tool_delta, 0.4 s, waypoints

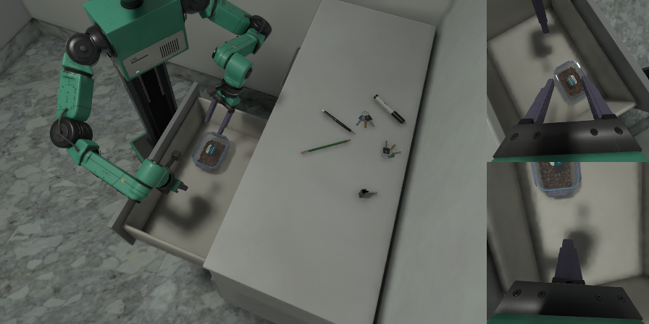R -201 1091 456, 25 95 20, 81 -9 -58, 0. L -95 985 643, -39 86 -34, -68 -2 74, 56. Camera 1208, 0 89 45, 100 0 0

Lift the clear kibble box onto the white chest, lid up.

R499500504499500500500 L467509600505489495500
